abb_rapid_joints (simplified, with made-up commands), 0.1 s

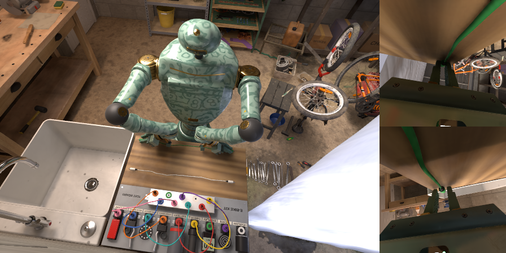R joints 103 14 -139 125 125 -119 61, 302 -269 17, 0 -79 -61, 100 1 0, 22. L joints 105 4 -139 120 130 -112 60, 299 226 16, 0 79 -62, -100 0 -1, 12. Torso joints 319. Base. Camera 823 40 997, -55 -5 -83, -13 99 3
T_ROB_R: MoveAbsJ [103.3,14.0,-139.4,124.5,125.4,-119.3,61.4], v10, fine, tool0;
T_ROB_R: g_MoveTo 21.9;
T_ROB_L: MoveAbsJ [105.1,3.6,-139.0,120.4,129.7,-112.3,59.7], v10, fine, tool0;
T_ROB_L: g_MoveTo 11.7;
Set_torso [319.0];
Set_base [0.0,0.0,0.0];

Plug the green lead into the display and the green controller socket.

T_ROB_R: g_MoveTo 0.3;
T_ROB_L: MoveAbsJ [105.1,3.5,-139.0,120.5,129.6,-112.4,59.7], v10, fine, tool0;
T_ROB_L: g_MoveTo 0.4;
